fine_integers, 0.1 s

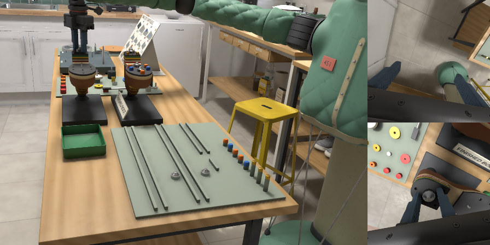R 872 -570 1021, 0 0 -100, -50 87 0, 33. L 564 562 1157, 0 0 -100, 0 -100 0, 110. Base. Camera 1142 788 1306, -44 -81 -39, -89 45 7
87197,-56994,102143,-8073,30344,-11,3332,56397,56203,115667,31409,-12,-28,11000,0,0,0

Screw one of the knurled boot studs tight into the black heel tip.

87211,-56996,102164,-9215,30023,-9,3332,56386,56195,115680,31413,-12,-28,11000,-1,6,1
